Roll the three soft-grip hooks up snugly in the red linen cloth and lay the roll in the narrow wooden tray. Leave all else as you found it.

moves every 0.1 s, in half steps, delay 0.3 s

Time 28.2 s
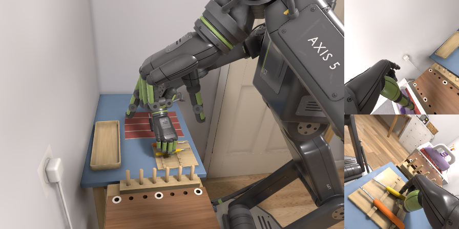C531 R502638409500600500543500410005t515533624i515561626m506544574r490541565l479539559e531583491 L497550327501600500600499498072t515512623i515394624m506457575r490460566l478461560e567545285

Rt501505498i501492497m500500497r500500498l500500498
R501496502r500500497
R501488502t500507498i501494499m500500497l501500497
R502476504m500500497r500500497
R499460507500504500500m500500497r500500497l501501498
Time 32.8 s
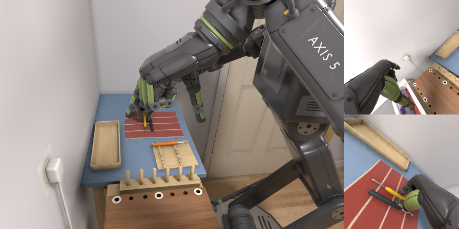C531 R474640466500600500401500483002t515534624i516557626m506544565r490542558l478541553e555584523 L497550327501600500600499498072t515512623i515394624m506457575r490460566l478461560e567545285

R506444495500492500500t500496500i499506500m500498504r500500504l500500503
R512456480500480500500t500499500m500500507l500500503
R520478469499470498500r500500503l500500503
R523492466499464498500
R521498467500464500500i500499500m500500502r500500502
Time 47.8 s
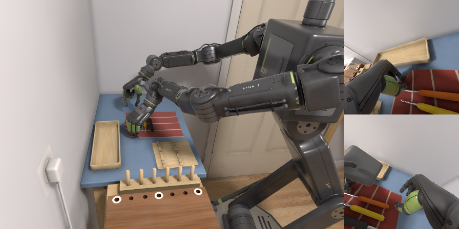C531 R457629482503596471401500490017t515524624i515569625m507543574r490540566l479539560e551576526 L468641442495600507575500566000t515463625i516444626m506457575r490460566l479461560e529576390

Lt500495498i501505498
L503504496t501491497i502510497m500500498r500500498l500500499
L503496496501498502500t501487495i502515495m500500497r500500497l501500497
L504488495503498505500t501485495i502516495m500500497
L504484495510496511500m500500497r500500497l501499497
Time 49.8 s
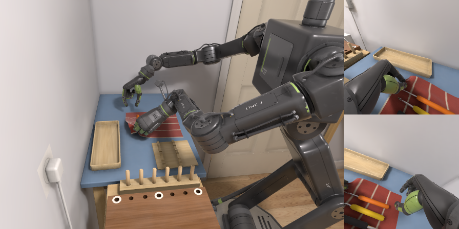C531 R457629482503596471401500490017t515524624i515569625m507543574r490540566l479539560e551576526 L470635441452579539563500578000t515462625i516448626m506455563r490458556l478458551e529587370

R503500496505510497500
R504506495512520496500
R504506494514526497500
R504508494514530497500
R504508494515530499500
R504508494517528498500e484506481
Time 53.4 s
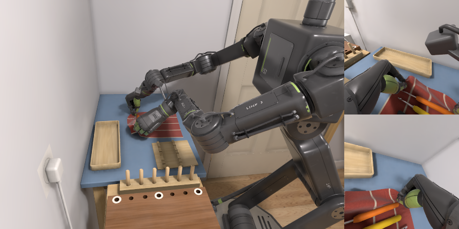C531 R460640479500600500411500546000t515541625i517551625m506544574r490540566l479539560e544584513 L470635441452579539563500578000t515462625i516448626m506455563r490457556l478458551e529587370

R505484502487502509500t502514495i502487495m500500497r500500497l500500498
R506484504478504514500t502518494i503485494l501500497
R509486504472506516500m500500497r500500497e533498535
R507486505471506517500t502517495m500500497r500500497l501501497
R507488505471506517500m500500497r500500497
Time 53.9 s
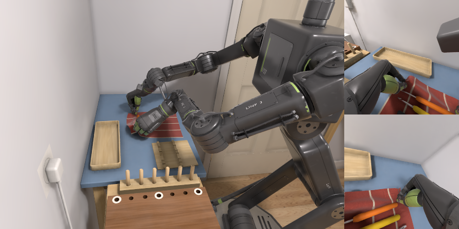C531 R460638479496600492412500548000t514540626i517550625m506544572r490540564l479539558e547584516 L470635441452579539563500578000t515462625i516448626m506455563r490457556l478458551e529587370

R506488504472506516500t502502499i500501500m500500497r500500497l500500498
R506490504475504517500m500500499r499501500l499500500
R506492504478504514500i500499500m500500503r500501503l500500502
R504494500t501506498i501494499
R502496499496500502500t501507498i501493498m500500501r500500501
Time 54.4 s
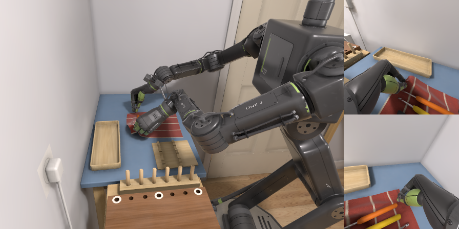C531 R461635480480592467415500553000t514541626i516552626m507544568r490540560l479540555e556584524 L470635441452579539563500578000t515462625i516448626m506455563r490457556l478458551e529587370

Rt501505498i501494498 L501498497
Ri500496499m499500500
Rt501504498i501498499m500500501r500500501
Rt501503499i500501500m500500502r500500502l500500501
Rt501505499i501499500m500500502
Rt501503499i500501500m500500502r500500502l500499502
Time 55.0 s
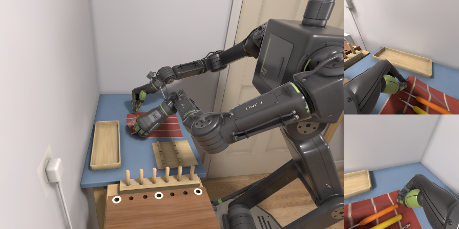C531 R461634480475588460415500553000t514540625i517551625m506544570r490541562l479540557e560585526 L470635441452579539563500578000t515462625i516448626m506455563r490457556l478458551e529587370

Rt501504499
Rt501505498i500498499
R502496499t501503499i500501500
hold
Rm500500501
Rt500503499r500500501
Ri499502500
Rl500500501
Ri500502500
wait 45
R501496497508490498500t501502499i500503501
R499496498516480496500t501494500i499511502
R496496497521476496500t501486500i498520502
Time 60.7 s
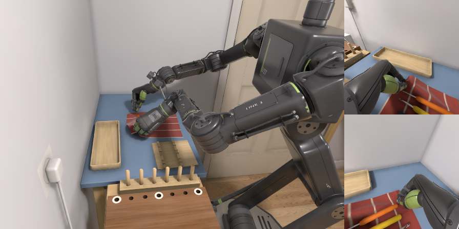C531 R462634480475588460415500553000t514539625i517550625m506544574r490541566l478539560e561585526 L470635441452579539563500578000t515462625i516448626m506455563r490457556l478458551e529587370

R498496496522474495500t500484500i497521501
R498494496523472493500i498516499
R499494498523472493500t500496499
R498496496521472494500i500500498
R498496496521472494500
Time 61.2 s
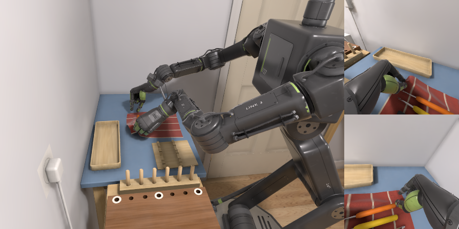C531 R461634480484594470408497538012t515527625i516566628m506544574r490541566l478539560e557582527 L470635441452579539563500578000t515462625i516448626m506455563r490457556l478458551e529587370

R498496496521472494500
R500496496521472494500
R500496496521474494500
R500496496518478495500e481484494
R501496497510488497500
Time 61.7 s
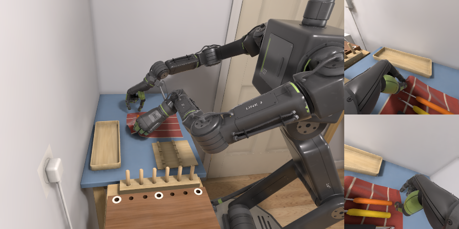C531 R461634481496599487401497512019t515524624i515571626m506544574r490541566l478539560e552577526 L470635441452579539563500578000t515462625i516448626m506455563r490457556l478458551e529587370

hold
hold
hold
R501514497
R500528496
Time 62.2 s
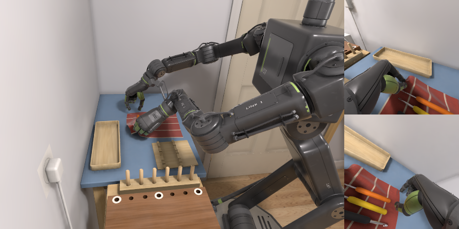C531 R460634481501600500400501496018t515524624i515571626m506544574r490541566l478539560e548574525 L470635441452579539563500578000t515462625i516448626m506455563r490457556l478458551e529587370

R502530495
R502524499
R502512499
hold
Ri500499500
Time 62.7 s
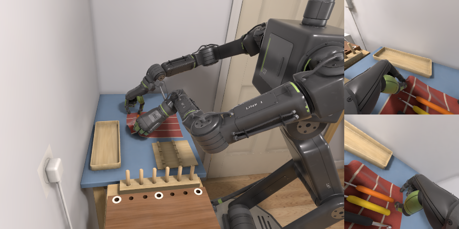C531 R460640481501600500400501496018t515524624i515571626m506544574r490541566l478539560e548577523 L470635441452579539563500578000t515462625i516448626m506455563r490457556l478458551e529587370

Rt500504500i500495499m500500499r500500499l501500499
Rt501509499i501491498m500500497r500500497l501500497
R506504499t501510498i501489497
R509502500t501509498i501491498m500500497r500500497l501500497
Rt501507499i501494499m500500497r500500497l501501497
R506500499m500500497
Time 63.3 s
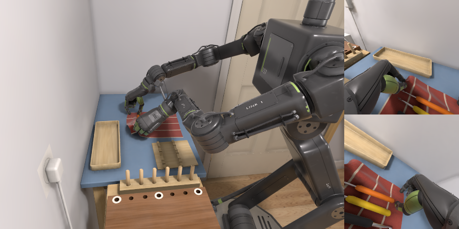C531 R460640481500600499400500496013t515527624i515566624m506544573r490541565l479539559e548577523 L470635441452579539563500578000t515462625i516448626m506455563r490457556l478458551e529587370

R508500498t500504500i500497500m500500497r500500497l500500498
R508500498i500497500m500500497r500500497l500500498
R506500499t500503500i500497500m500500497l500500498
R507500501t500503499i500496499m500500497r499501497l500501498
R509500500t500504499i500496499m500501498
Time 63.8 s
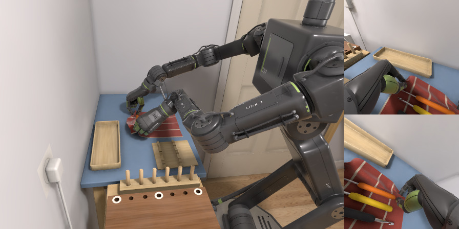C531 R461641481501600499400501496000t516537622i517556623m507544568r490540560l479540554e549577523 L470635441452579539563500578000t515462625i516448626m506455563r490457556l478458551e529587370

Rm500501498l500501499
R506498499m500501499r500501499l500501499
R508500498i501496499
Rt501504499r500502499
Rl500501500
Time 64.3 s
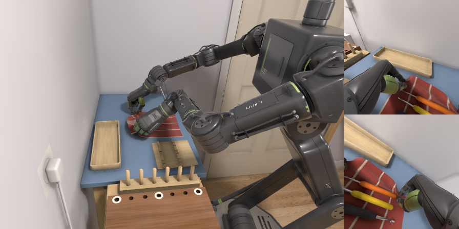C531 R462641481500600499400500496000t516539622i517554623m507544563r490541557l479540552e550577524 L470635441452579539563500578000t515462625i516448626m506455563r490457556l478458551e529587370

R504500498t500504499i500495499
R504498498
R504490498498500501500t500505499
R502482499494504501500i501495498
R501480502483510502500t501506498i501494498
R500484504473516505500t501506498
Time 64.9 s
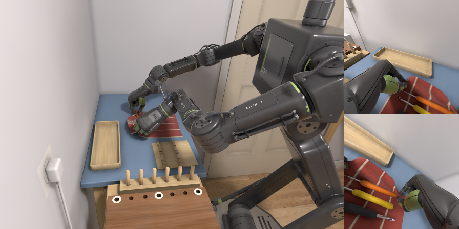C531 R463640481501600500400500496000t516539622i517553624m507545563r490543556l478542551e550577525 L470635441452579539563500578000t515462625i516448626m506455563r490457556l478458551e529587370

R500486504469520505500
R501488502468520503500
R502488504466518504500t500507498
R502490504469518505500
R502490504471518504500
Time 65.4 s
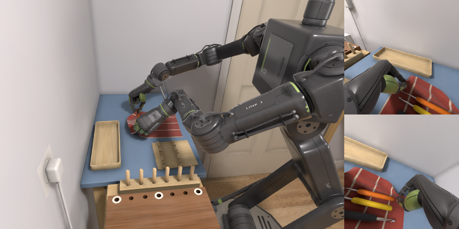C531 R463637481497598482400498507000t516539623i517553624m507545563r490543556l478542551e554577527 L470635441452579539563500578000t515462625i516448626m506455563r490457556l478458551e529587370

R503490501475516504500
R502494499486510503500i501493498
hold
hold
Rt500508497
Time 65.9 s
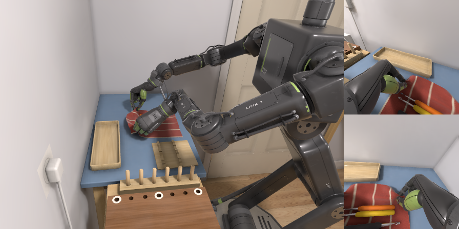C531 R463635482489589456403500524000t516539623i517553624m507545563r490543556l478542551e560579530 L470635441452579539563500578000t515462625i516448626m506455563r490457556l478458551e529587370

Ri501493497
hold
L502496499498500501500
R506494499498502510500 L507494501494500505500
R512490501497504520500e529506512 L514488502488498511500
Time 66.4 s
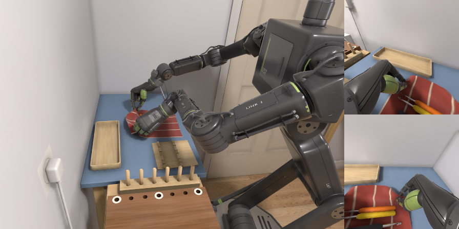C531 R462635481488588455403500526000t515539623i517552624m507545563r490543556l478542551e561579530 L470635441452579539563500578000t515462625i516448626m506455563r490457556l478458551e529587370

R517488503496506527500e539516511 L521486503481498516500
R516488501493508530500e548530502 L523484502479498520500e515512529
R518490500494508532500 L524490503485498523500e526524525
R522492500494504532500 L525496501491498527500e531532518
R526494498494500532500 L525498501495498530500e532534515
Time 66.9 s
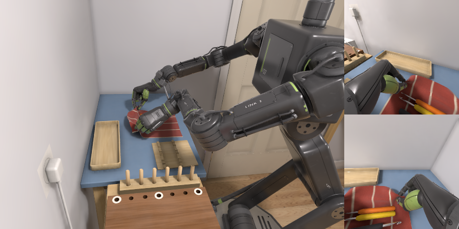C531 R464633482473584453405486529000t515539623i517552624m507545563r490543556l478542551e569583532 L472633441445578530561514578000t515462625i516448626m506455563r490457556l478458551e531588374

R525496501495500534500 L526498502495500530500e532532515
R528498502495500534500t501508498 L526500502495500530500e534530514
R531502504494500532500 L528504502495500530500e537530515
R531506504495500530500 L529506503496500527500e537528515
R527508504497502524500 L524506503497500521500e534526514
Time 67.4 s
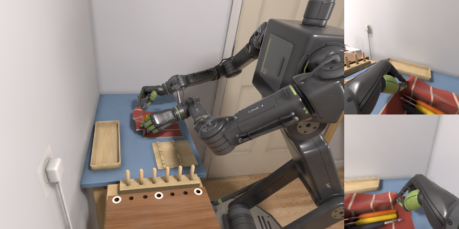C531 R469631482448569449414460533000t515539623i517552624m507545563r490543556l478542551e587597525 L478632442426563523554535577000t515462625i516448626m506455563r490457556l478458551e539596377

R517506503499502516500 L516504501498500514500e523516511
R506502499499500507500t501508497
R501498497
hold
hold
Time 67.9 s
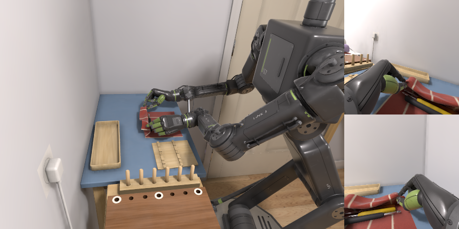C531 R475632484435555448424445535000t515539623i517553624m507545563r490543556l478542551e597607513 L483633443416549521546547575000t515462625i517448626m506455563r490457556l478458551e546602380

hold
hold
R501496497
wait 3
R512498501501500497500t501507498i501494498 L511498499500500496500t501485495i502512496m500500501
R521496503501500493500t500499500i500502500m500499503r500499502l501498502 L521498501503500492500t501495498i501502499m500501504r500501502l500501501e513510495
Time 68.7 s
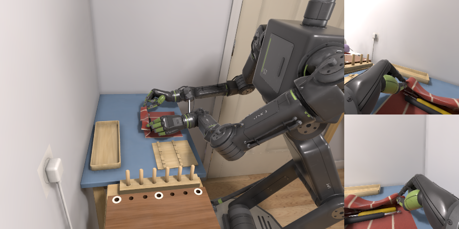C531 R475632483435555447425444535000t515539623i517553624m507545563r490543556l478542551e597607513 L483633443415549521546547575000t515462625i517448626m506455563r490457556l478458551e546602380

R526496502503500489500t500489501i499512501m500499507r500498507l501497504 L526496502503500489500t500508499i499486501m500500507r500501505l501501504e520516494
R525496501503500487500t500485501i499517501r500498506l501498507 L526496502502500486500t500515499i498479501m500501509r500502509l501502508e516514496
R521494501503500479500t500487501l500499506 L522494500503500479500t500515500i498482499m500501508r500502507
R516490501505500470500i499507500m500500502r500500502 L518492500504500473500t500509500i499491499m500500502l500501504
R513490500506500468500i499502500m500500502r500500502 L515492499506500468500i500499499m500500502r500500502
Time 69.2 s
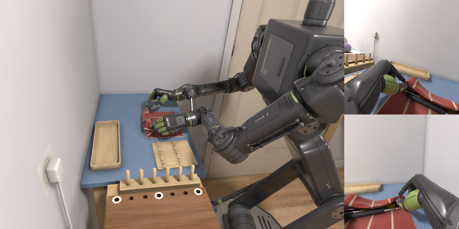C531 R479632484438559448421448534003t515534624i516559625m507544568r490541560l479540554e600604516 L487633444419554522549543576000t515464625i516443627m507455568r490458559l478459554e548603379

R514492502506500468500m500500502r500500502l501500501 L513492500506500468500r500500501e489494497
R514490502506500468500m499500502r500500502 L513492500506500468500e486490498
R514490502505500466500m499500502 L513492500506500468500e482486500
R514492502505500466500m500500502 L515492499506500468500e478484500
R515494503506500468500m500500502r500499501 L515492499506500468500e476480501
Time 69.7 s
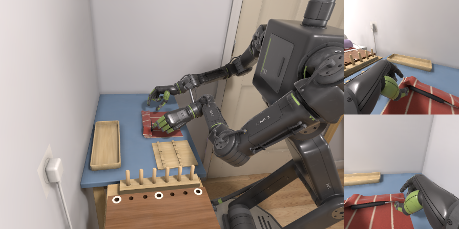C531 R484631485457576451410470533018t515524625i515570625m507544572r490541564l479539559e595590532 L492632444436573525559525577019t515477625i515430625m507456574r490460566l478461559e549604377

R514492502505500470500 L513492498505500470500e476480501
R512492501505498475500 L511492499503500476500e477480503
R509496500503498485500 L506496499502500486500e486488503
R504496498
hold
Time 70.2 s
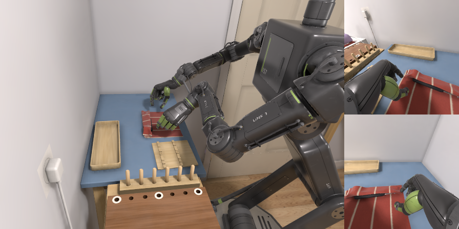C531 R488630486483588455405498532018t515524625i515570625m506543574r490540566l479539559e583573541 L497631445461588529563502578019t515477625i515430625m507456574r490460566l478461559e542599376

hold
R492496493500496496500 L490496498504510494500e483486488
R484494486500492491500 L477494498505520488500e466472473
R477492480500488487500 L468492498506524486500e458466465
R473494478500484482500 L466492499507528483500e459464465
R472492476502484481500 L467490501509530482500e469470466
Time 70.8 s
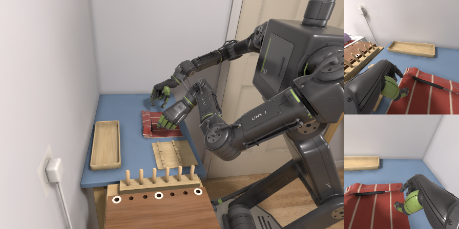C531 R488630486488589455405502530018t515524625i515570625m506543574r490540566l479539559e580573540 L496631445468589532566497575019t515477625i515430625m507456574r490460566l478461559e538596373

R474490475502484481500 L467488501509530482500e478476471
R474492475502484481500 L469492500509528482500e483480475
R472492476500484482500 L469492500509528482500
R472492476500484482500 L466492499507528483500
R474494475500484482500 L466494499507528483500
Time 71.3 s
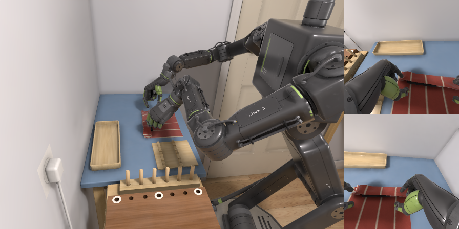C531 R481629480507589455403517517018t515524625i515570625m506543574r490540566l479539559e569575536 L488629446490590543580482557019t515477625i515430625m507456574r490460566l478461559e531589365

R474496475500482482500 L467500501509528482500
R475502477500482482500 L471510501512528483500
R478512480499484485500 L476522501512526485500
R483522480497486486500 L482532500512522485500
R486526482496486488500 L501524502509514491500
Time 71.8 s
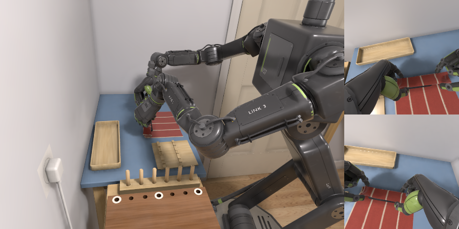C531 R474628474530586458406534502018t515524625i515570625m506543574r490540566l479539559e553577527 L479629447517586548588464532019t515477625i515430625m507456574r490460566l478461559e527584362

R490524485497486490500 L521510505
R502518490498492492500 L530500505
R513512495498496496500 L530496505500500500500
R520506499 L526492507
R518502500 L522490509
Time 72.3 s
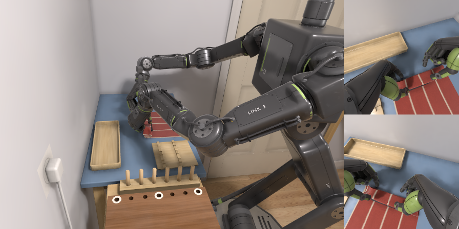C531 R470634469547580462412546487018t515524625i515570625m506543574r490540566l479539559e542579515 L478634448534579551587453514019t515477625i515430625m507456574r490460566l478461559e527585363

R511500499 L513494504
L506496499
R503498496
hold
L504496498
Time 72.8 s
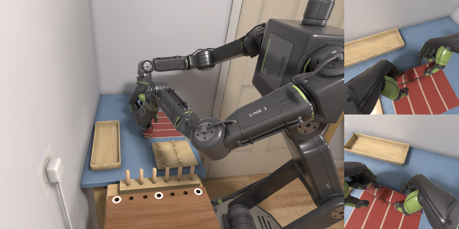C531 R473636469549578462413547485018t515524625i515570625m506543574r490540566l479539559e543580516 L483633450534579551587453514019t515477625i515430625m507456574r490460566l478461559e528586362

R504496498 L511492503
R504494495 L518486509e495494503
R504494495 L524486512
R504494495 L524490512
R504494495 L526498511
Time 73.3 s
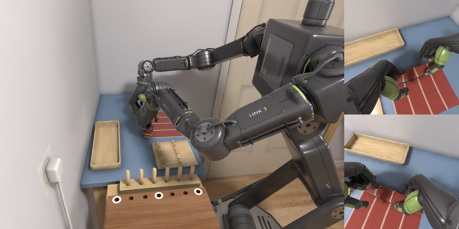C531 R474636469549578462413547485018t515524625i515570625m506543574r490540566l479539559e544580516 L485632451534579551587453515019t515477625i515430625m507456574r490460566l478461559e528586362

R504494495 L523500511
L517500507
hold
hold
hold
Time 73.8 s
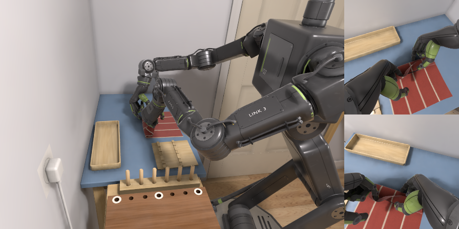C531 R474635468549578462413547485018t515524625i515570625m506543574r490540566l479539559e544580517 L490631454534579551587453514019t515477625i515430625m507456574r490460566l478461559e529587363

hold
hold
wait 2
R512490501e504492512 L505500497
R522484504 L509502495
R530484511 L513504495
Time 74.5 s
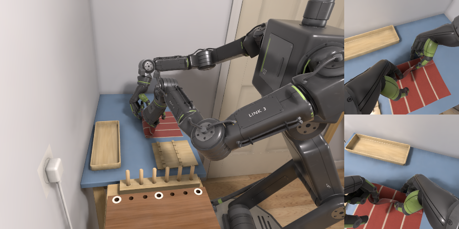C531 R474635468549578462413547485018t515524625i515570625m506543574r490540566l479539559e544580517 L491631454534579551587453514019t515477625i515430625m507456574r490460566l478461559e529587363

R532490515 L513504495
R531496520 L512506492
R527498522 L510506488
R526500525 L512506487
R523500527 L512506487
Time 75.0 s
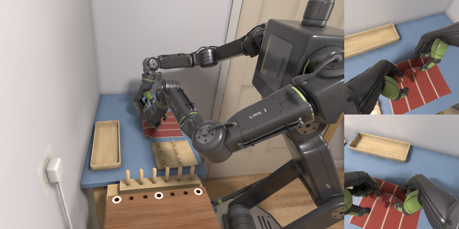C531 R480633470549579462413547485018t515524625i515570625m506543574r490540566l479539559e548579522 L493633454534579551587453514019t515477625i515430625m507456574r490460566l478461559e530589362

R521502528 L513506486
R521506528 L513504486
R522508529 L514504484
R521508528 L516504483
R522504525 L516504483
